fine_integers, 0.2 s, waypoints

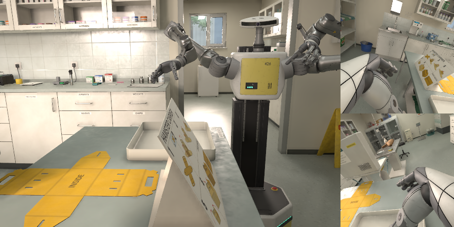R 397 -524 1110, 81 -5 -58, -10 -99 -5, 104, tips 9 -10 133, 25 112 135, 7 113 135, -11 113 131. L 513 69 1186, 24 -73 -64, -95 -30 -1, 104, tips 9 10 133, 25 -112 135, 6 -113 135, -11 -113 131. Base. Camera 1753 -344 1236, -97 -11 -22, -11 99 -2
39657,-52367,110952,-27865,1837,-14379,10370,876,-994,13308,2490,11223,13493,653,11267,13535,-1139,11306,13135,51251,6875,118632,19918,-14648,9450,10370,877,987,13310,2492,-11248,13484,646,-11252,13532,-1140,-11326,13128,0,0,0

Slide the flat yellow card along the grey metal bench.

39572,-52516,110900,-27830,1846,-14392,10370,877,-993,13308,2491,11221,13493,655,11266,13535,-1140,11305,13136,51151,6705,118689,19932,-14675,9465,10370,877,986,13311,2492,-11248,13484,646,-11251,13532,-1141,-11326,13128,-1298,-1987,347
